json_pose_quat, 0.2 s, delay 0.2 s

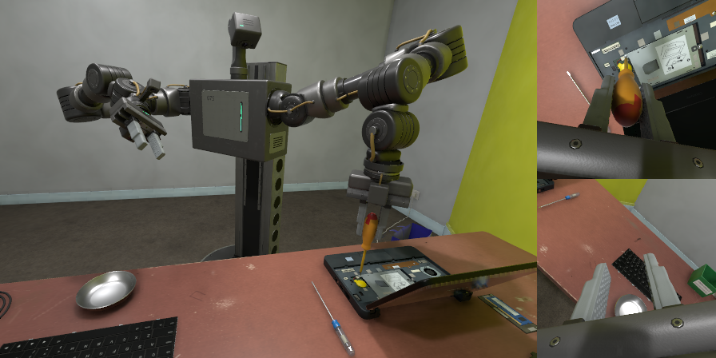R 521 133 274, 33 83 -46, 82 0 57, 36. L 329 563 133, 0 0 -100, -13 99 0, 26. Camera 835 606 389, -82 -48 -32, -52 85 5
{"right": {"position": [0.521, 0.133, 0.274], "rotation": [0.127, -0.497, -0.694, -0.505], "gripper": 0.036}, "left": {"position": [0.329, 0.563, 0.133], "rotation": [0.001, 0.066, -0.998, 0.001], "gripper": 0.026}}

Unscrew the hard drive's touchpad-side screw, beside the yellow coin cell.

{"left": {"position": [0.331, 0.563, 0.133], "rotation": [0.001, -0.359, -0.933, 0.001], "gripper": 0.000}}
